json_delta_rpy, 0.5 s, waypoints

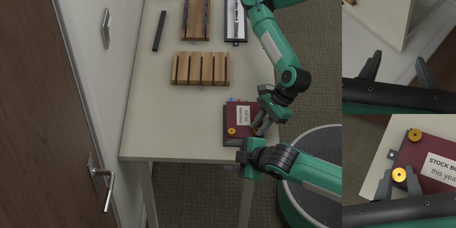R 451 191 65, 49 28 -82, 50 -87 0, 23. L 545 374 174, 59 -50 -64, 9 82 -56, 60. Base. Camera 606 1166 1345, 8 -62 -78, -100 -6 -5

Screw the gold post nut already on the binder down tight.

{"right": {"position": {"x": -1.3, "y": 1.2, "z": -10.2}, "rotation": {"roll": 0.1, "pitch": -0.1, "yaw": -19.7}, "grip": 0.13}, "left": {"position": {"x": -0.1, "y": 0.0, "z": 0.0}, "rotation": {"roll": 0.1, "pitch": -0.1, "yaw": 0.1}}, "base": {"forward": 0.0, "left": -0.1, "turn_left": 0.0}}
